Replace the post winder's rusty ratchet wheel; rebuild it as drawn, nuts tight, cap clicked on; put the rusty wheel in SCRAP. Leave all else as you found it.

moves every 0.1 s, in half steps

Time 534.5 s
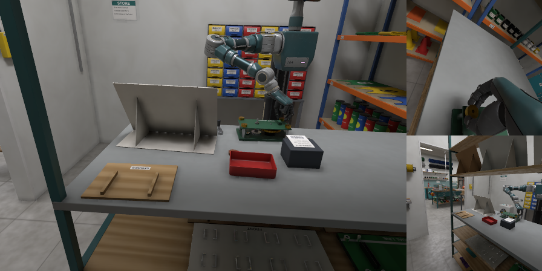C523 R602592529501600501589500454018t516530624i524562624m506564625r490543556l478542551e517514582

Rt497515496i499496499m500492497
R498500494496488502500t499507499i500498500m500496499
R498500494498472502500t500499500i500501500m500501500
R498502494498452504500
R500502496498434504500t498498500i500501500m500502500
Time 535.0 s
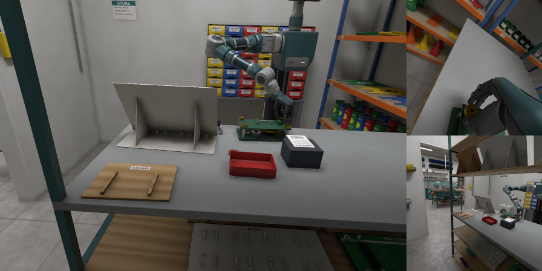C523 R601592529500600500597500475023t518527624i524565625m506565625r490543556l478542551e518514580

R502500500498424502500t498499500i500501500m500502500
R502500502498412500500t499497500i500502500m500504500
R502500504500396502500t499495500i499505500m500504500r500498504l501498503
R502500504500388502500i499505500m500504500r500499504l500499503
R504498502500386502500r500498507l500499504
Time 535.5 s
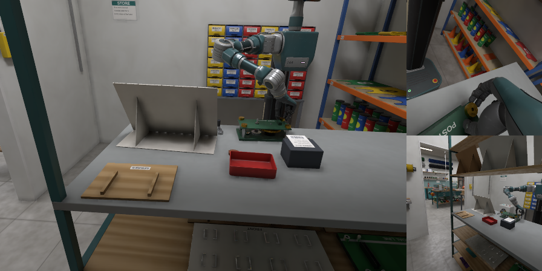C523 R601592528501600499581500558033t516523624i523571625m506571625r490541559l478541554e527518567

R504500504500386502500i500501500l500499502
R504500504500386502500r500500504l501498504
R502498500500386504500r500500502
R500500500500386504500t498498500r500500502l501499503
R502500502500386504500t499499500
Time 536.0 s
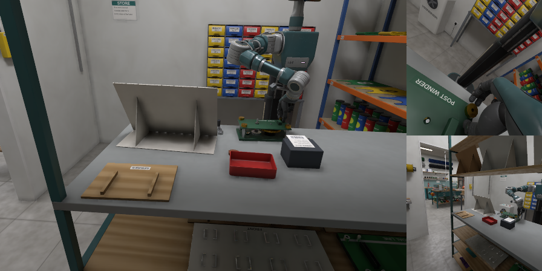C523 R602592528502600500494500600034t515522624i524572625m506571625r490540565l479539558e544519551

R502498502498386504500r500500501e554482465
R502498502498386504500r500500501l500500501e548472470
R500498502498386504500e541468476
R500498500498386504500
R502498500498386502500
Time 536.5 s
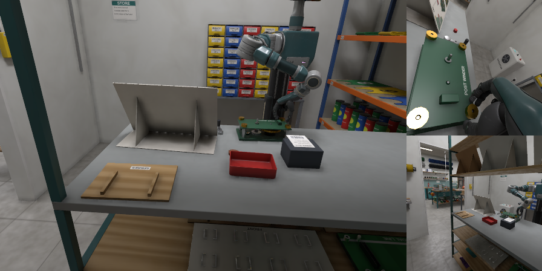C523 R601592528501600500411501546034t515522624i524572625m506571625r490540566l479539559e555513545

R502498502498388502500e508472496
R502498502498388502500
R502498502498388502500
R502498502500388502500
R502498502500388502500
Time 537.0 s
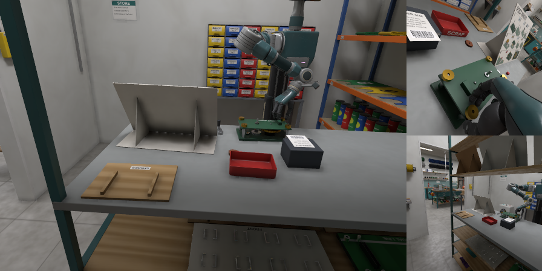C523 R601592529500600500414500449034t515522624i523570625m506571625r490540566l479539559e553505546

R502500502500388502500e438480539
R504500498498388500500e415506560
R504500500498388500500e387532586
R502502498498388500500m501506502e378548610
R500504496500386500500t500501500m502506502e396532615
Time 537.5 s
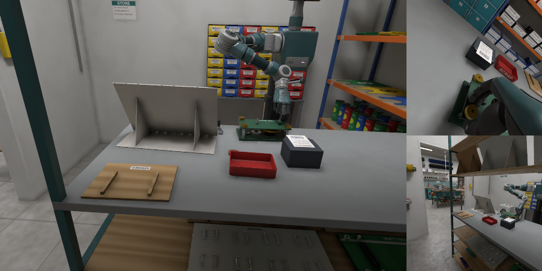C523 R602593529499600500497500400034t515522624i524571625m506571625r490540566l479539559e530508563

R498502498500390500500t500505500i500496500
R500496502498394498500
R502498502498420498500t500505500i500496500
R502496498498460498500t500504500i500496500
R502500500500512498500t500504499i500499500m499498500
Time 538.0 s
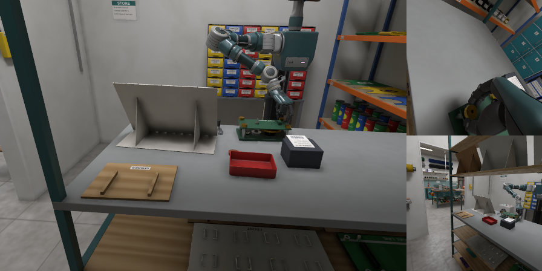C523 R602592528500600499559499420027t515526625i524566625m507571625r490540566l479539559e520505577

R500500500502562498500t502521494i499492498m499490497r500500498l500501498
R502500500500596498500t505539483i498484494m499481493r500500497l501500497
R504498498500612498500t508546474i497478491m499478490l501501497
R506498496498616500500t507541478i497479491m499485493r500500497l501501497
R506496496498618500500t507540480i497478492m499485494r500500497e577528412
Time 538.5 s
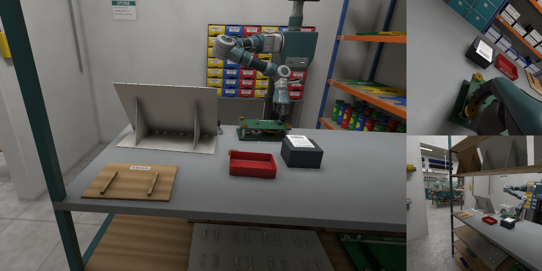C523 R602593529501600500477500403017t509532623i523563624m507564623r490540562l479540556e528514566

R502498496500620500500t508536483i497481493m500487495l500500498
R496500498500622500500t515531487i498488496m498488495r500500497l500500498e580530434
R500502500502620498500t517523492i498493498m499492497l500500498e583504438
R500500500502618500500t516516495i499496498m499495498r500501497l500501498e581468442
R502500498502618500500t512511497i499496499m500498499r500501497l500501498e575448452
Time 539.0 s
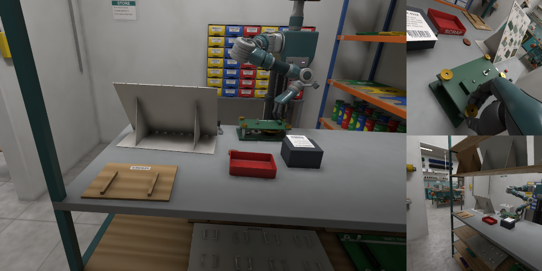C523 R602592529501600499404501471019t513531624i524565625m505564624r490541558l478540552e549516548

R500500498500620500500t508507498i499497499m501500500e558454465
R500500496500620500500t506508498i499494499r500501498l500501499
R500500498500620500500t505514496i499491498m500497499
R498500498502618500500t506521493i498488496m500493497r500502499
R498500500502618500500t506524491i498486495m499491496
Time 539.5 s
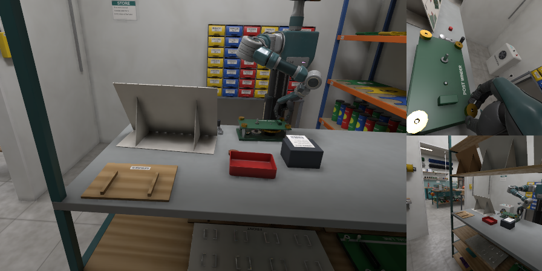C523 R602592529500600500427500568019t514531624i523565625m506564624r490543556l478542551e555514545

R498500500500618498500i498486496
R498500500500618498500t507525491
R498500502500618500500i498485496m500491497
R500500502500618500500t506524491m501492497
R500500502500618498500t506522492i498486495m501493497e431506550
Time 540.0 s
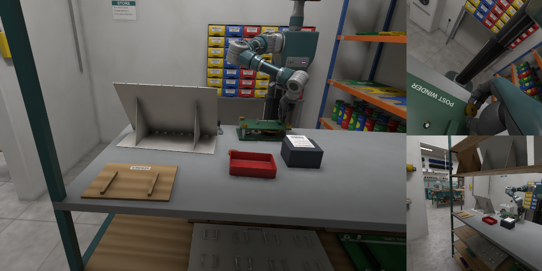C523 R602592528500600499522501598018t515531624i524565625m506564624r490543556l478542551e544519552

R498502502500618498500t505519494i498489497m500495498
R498500502500618498500t505517495i498490497
R500500502500618498500t504516495m500496498
R500502504500618498500t504515496
R500500504500616498500t503514496m500496499e440486579
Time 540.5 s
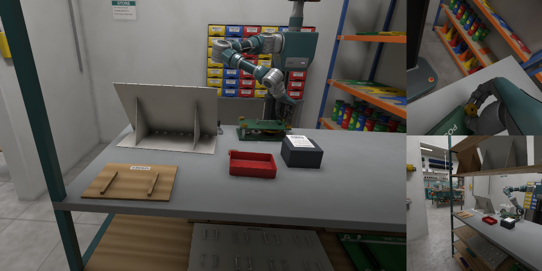C523 R601592528499600499595501531019t516531624i523566625m506564624r490543556l478542551e525519569

R502500502500608498500t503515496i499489497
R502500502500592498500m500495498
R502500502498576498500
R502500502498568498500t503514496i498492498m500497499
R504500502500548496500t503512496
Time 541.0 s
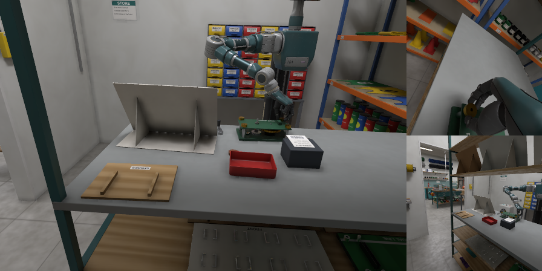C523 R601592529500600499591500459019t516531624i524565625m506564624r490543556l478542551e517515582

R504500502500522498500t503511497m500498499
Rt502511497
Rt502513497i499491498
Rt502513496
R504500500500488500500t501506499i499496499m500499500e502494494
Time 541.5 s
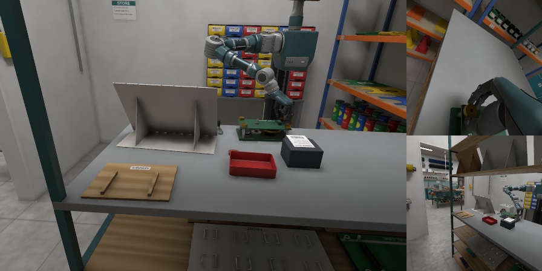C523 R601592529500600500589500455019t515530624i524565625m506564624r490543556l478542551e517515583

R502502500500474500500t501500500i500501500m500501500
R502502500500454502500t500499500i500502500
R502504502500438502500t499499500i500502500m500503500
R504502502500426500500t499498499i500502499m500503500
R504500504500414500500t499496499i500503499m500504500
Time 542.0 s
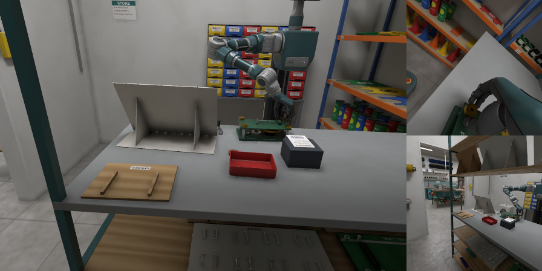C523 R601593528500600500600500504025t516527624i524568625m506567624r490543556l478542551e520516577

R502498502500398500500t499494500i500504500m500505501r500498503l501498502
R504498502500390502500i500502500l501498505
R504498502500388502500t500498500r500498507l500499504
R504500502500386502500r500500504l500499503
R502500502500386502500r500500503l500500502
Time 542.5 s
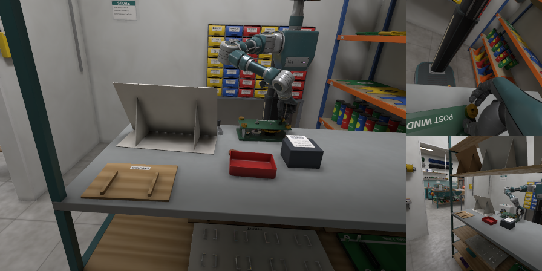C523 R602593529501600499551500586031t517525624i524571625m506571625r490541562l478539556e534520560

R502498500500386502500t498498501r500500502
R500500500500386504500l500500502e571492446
R500500502498386504500t499499500r500500502
R502498502498388504500r500500502l500500502
R502498502498388504500e550472469
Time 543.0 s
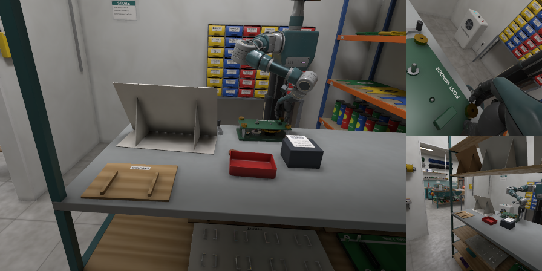C523 R602593529502600500455501589034t515522624i524571625m506571625r490541565l478539559e550518548

R502498500498386504500r500499501l501500501
R502498500498386504500e537448478
R502498502498388502500
R502498502498388502500
R502500502500388502500e500472502
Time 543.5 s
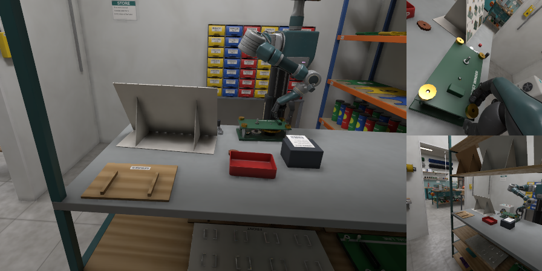C523 R602593529501600499400501508034t515522624i524571625m506571625r490540566l479539559e557508544

R502498500500388502500
R502498502500388502500e465476518
R502498504498388502500
R502498502498388500500e426498544
R504500498498388500500i501503501e400522565
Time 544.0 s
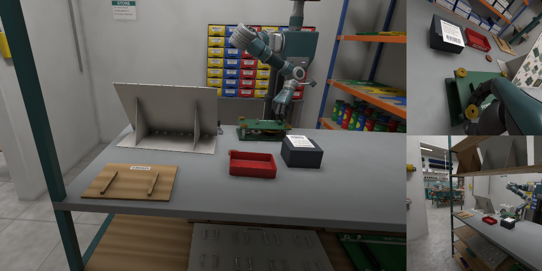C523 R602592529500600500441500419032t515522624i523570625m505568624r490540566l479539559e548502549

R500502500500388502500e381544590
R502500498498386500500m501506502e380544610
R502502494498386500500i500499500m502506503e398528613
R504504494500388500500t500504500i500495500
R502502496500394500500m501500500
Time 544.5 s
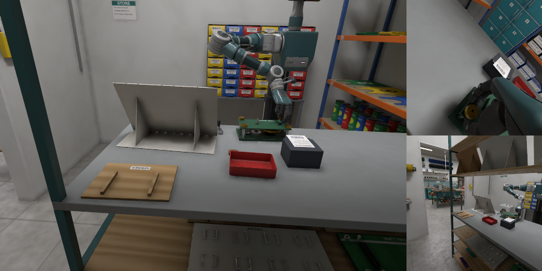C523 R602593529498600500537500407031t515524624i524569625m507570626r490540566l479539559e523509572

R500496500500420498500t500505500i500495500
R500496500498460496500t500504500i500496500
R500498500500510496500t500504500
R502502502502560498500t500505499i500498499m499497499
R502500500500594500500t502521493i499490496m499489496r500501498l500500498
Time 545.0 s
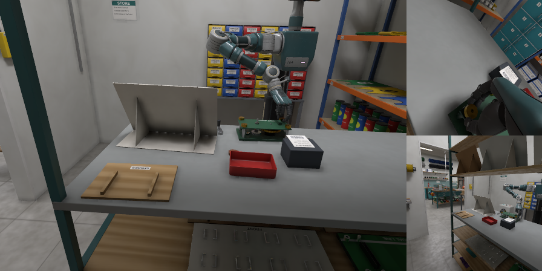C523 R601593529500600500537500407023t514528624i524565625m506568625r490540566l479539559e520508577

R504500500498606500500t505535485i497482493m499482493r500500497
R504498498498610498500t507541479i497478492m499482492l500500497
R504498498500610498500t507539481i497479492m499486494r500500497
R504498498500610500500t508538482m500486494r500500497l501501498e578528422
R498500500500612502500t514533486i496486495m498486495l501501498
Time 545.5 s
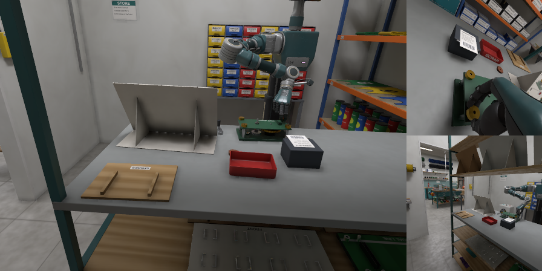C523 R603592528501600498446499416014t501532622i524557623m510564624r491540561l479540555e535518559

R494502504502614500500t521526491i497494498m497489496r500500497l501501498e577510440
R498502502504614496500t522518495i498496499m497492497l500500498e581476442
R500502502504612498500t514512497i499495498m500496498r499500497l500500498e581444446
R502502498502612500500t507509498i499495499m500499500r499501497l500500498e570446458
R502502496502612500500t501506499i499495499m500501501e545468474
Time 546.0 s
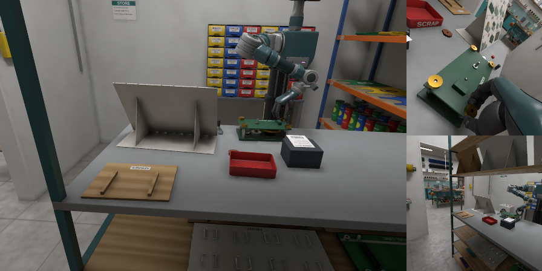C523 R601592529500600499400500500020t517529624i524565625m506563624r490540557l479541552e554511545

R502500498502612500500t501505499i499496499m500501500l500501499
R500500498500610498500t501508498i499493498m500499499r500502500e506502496
R500502500500610498500r500502500
R502500500500610498500t503511497i499492498m500497499
R502500500500610498500t505516495i498490497m500494498r500501499
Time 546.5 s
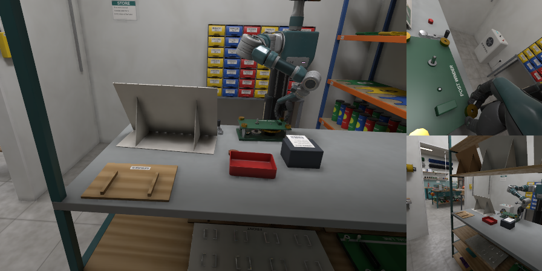C523 R602592529500600499444501583020t515529624i524564625m506564624r490543557l478541552e555512545

R502500500500610498500t505518494i498489496m500493497e463514520
R500500500500610498500
R500500500500610498500
R500500502500610498500t505519494i498487496m500492497l500500499
R502500500500610498500t506521492i498487496m500491496
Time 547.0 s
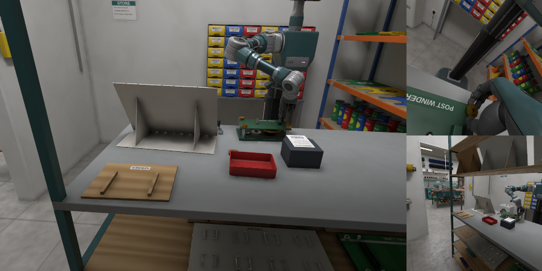C523 R601592529499600500537501593019t512530624i524563625m506564624r490543556l478541551e542515553

R502500500498610498500t507522492m500490496
R502500500498612498500t509521493
R502500500498612496500t511520494i497489497
R504498496498610496500t509519494i498492498
R504498494498608498500t509518494i498494498
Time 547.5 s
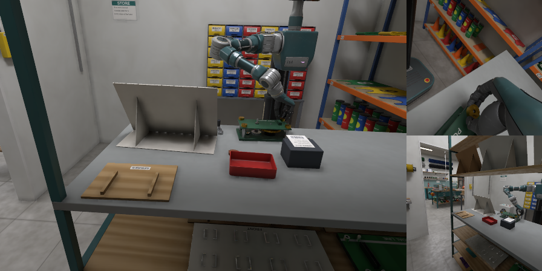C523 R601593530500600501598500521018t514531624i524560625m506567625r490543556l478541551e524516571

R504498492498590498500t509516495i498495498m499488495
R505496490496552498500t503513496m499488496
Rt500511497i499498500m499487496
Rt496505499i500500501m499487495
Rt495504499i500502501m500491497
Rt495509497i499500500m499486494l500500501
Rt495512496i499499499m499485493
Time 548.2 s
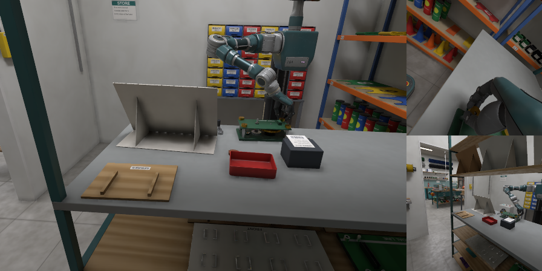C523 R602593531500600501600500490009t522536623i523556624m506565624r490543556l478541551e520514578

R499498484496510500500t494512496i499497499e498490502
R497498482496534502500t493511497m500485494e493482510
R497498482496554502500i500499500l501500500e489482517
R497498482496556500500t496512496i499498499m500491498e489490521
R497498484496534500500t498510497i499499500m499492498e491498516
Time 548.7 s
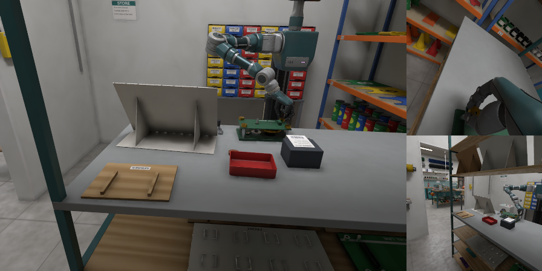C523 R602593531500600501592500461011t519535624i523556624m508565625r490543556l478541551e518511580

Rt499506498i500499500m499495499
Rt500502500i500499500m500498499
Rt500499500i500500499m500499499
Ri500501500m500500499
Rt498499499i500501499m500501499
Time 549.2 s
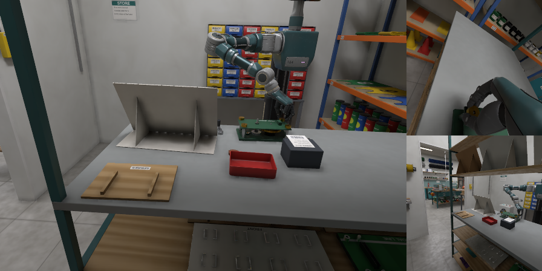C523 R602592530501600500590499456016t521532624i524558624m508567626r490543556l478541551e518511581

Rt498499499i499501499m500502499
Rt496493500i500508500m499506500r500499502l500499501
Rt494490500i499512501m499508500r500500504l501497503
Rt493489500i499513500m499505500r500499503l500498505
R502500500500500500500t495493500i499508500m499500500r500498506
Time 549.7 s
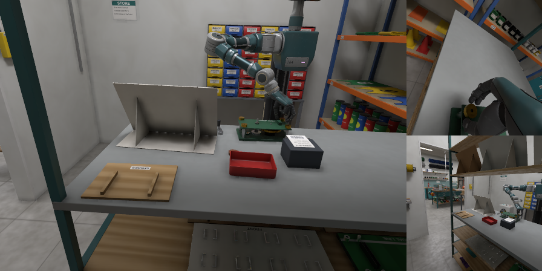C523 R601593528500600499590499456036t516522624i524571625m507575625r490542559l479539554e518511581

R502498504t499499500i500501500m499497500l500500502
Ri500498501r500500503l501500502
Rr500500502
Rr500500502l500500502
Rl500500502
R504498502r500500502
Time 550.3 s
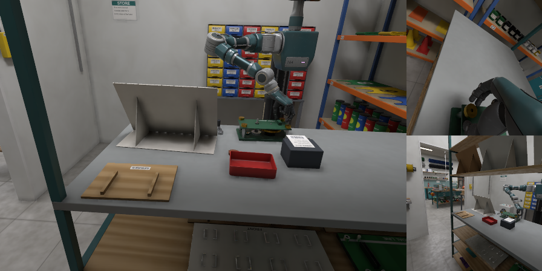C523 R601592528501600500590499456036t515521624i523572625m506572625r490540565l478539558e517511581

R504488502r500500501
R502474502t500499501i500501500m500501501
R494456504
R480450503500496500500m500501500
R446468505500488500500
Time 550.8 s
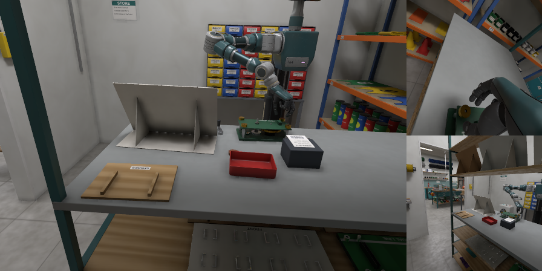C523 R600585529500600499590499457038t515520625i523573625m506573626r490541566l479539559e516510585

R414488505500480502500
R398500507500478502500
R396500507500478500500
R398500507500478500500
R400500507500478502500
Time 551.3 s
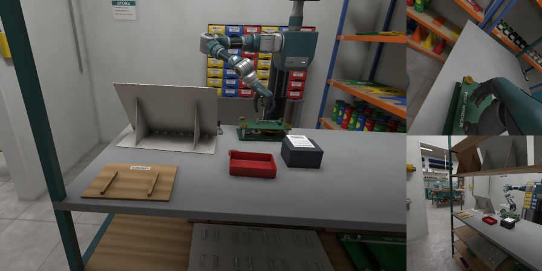C523 R574583530501600499597499474038t515520625i523573625m506573625r490541566l479539559e510511600

R400500505500476502500
R398500507502476502500
R398500507502478502500
R398500507500478502500
R398500507500478502500
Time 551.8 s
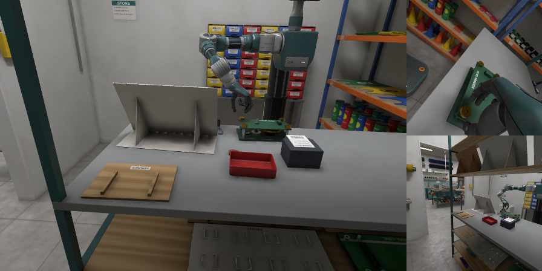C523 R547584530501600499600499494038t515520625i523573625m506573625r490541566l479539559e509512605

R402504507500478502500
R412520505502480502500
R432538502502484502500
R462556502e508504466
R488560503e506502470
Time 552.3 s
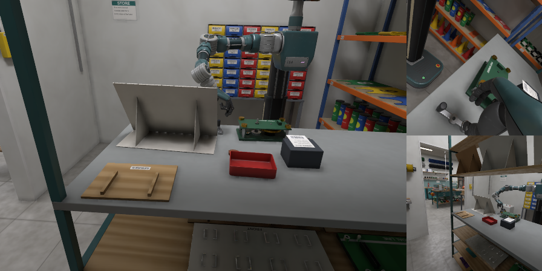C523 R527591531501600500600499509038t515520625i523573625m506573625r490541566l479539559e510513600

R500546502
R502526502
R502510502
hold
hold
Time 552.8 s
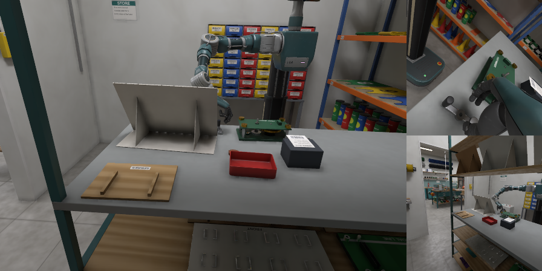C523 R526598531500600500600500509038t515520625i523573625m506573625r490541566l479539559e511513597

R504504504
R504514506498498500500
R502528506
R502538504
R502540502
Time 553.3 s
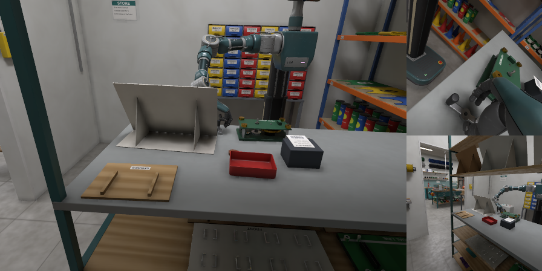C523 R527605531501600499599499510038t515520625i523573625m506573625r490541566l479539559e512515595

R502536502
R502526502
R502516502
R502508502
hold
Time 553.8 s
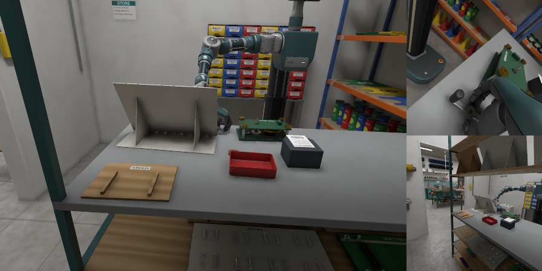C523 R527609531500600499600500510038t515520625i523572625m506573625r490541566l479539559e513517592

Rt500501499i500501500
hold
Rt500504500i500498500m500497500
R500502504t500505500i500496500m500495500
R502498504
Rt500505500i500495500m500495500
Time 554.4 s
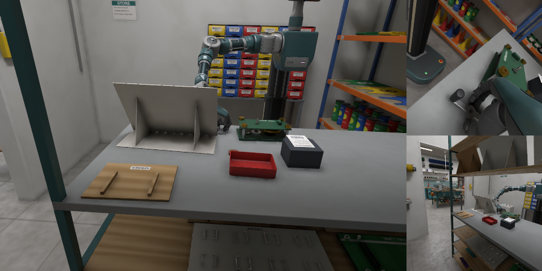C523 R526609531501600499600500510032t515522624i524570625m506569625r490541566l479539559e513517593

Rt500505500i500496500m500495500
Ri500496500m500495500
Rt500505500i500496500m500495500
Rt500505500i500496500m500495500
Rt500506500i500496500m500495500
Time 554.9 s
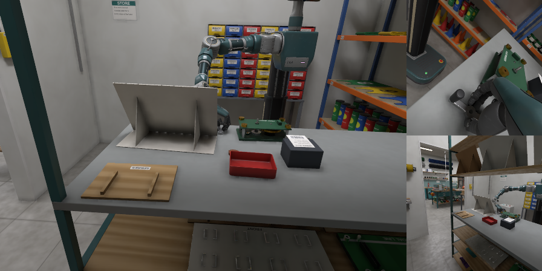C523 R526609531500600499600500510021t515527625i524564625m506562625r490541566l479539559e512516593

Rt500506500i500496500m500495500
R502500502t500501499i500496500m500500499
R502500502t500504499i500499500m500499499
Rt501509498i499498499m500496498r500500499
Rt501515496i499496498m500493498r500500497l500501498
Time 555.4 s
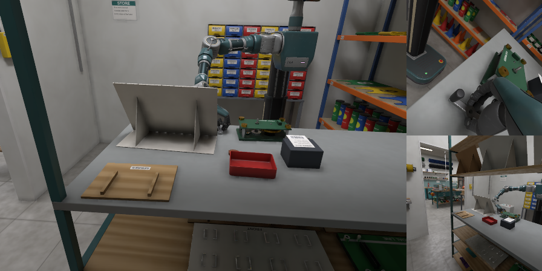C523 R526609531500600499600500510017t515529625i524562625m506560625r490541566l479539559e512516593

Rt502518495i499493498m500492497l501500497
R502498502r500500497l501501497
R504490502t501516496i499493498r500500497l501501498
R502478502l500500498
R502458502t501515496r500500497l500500498
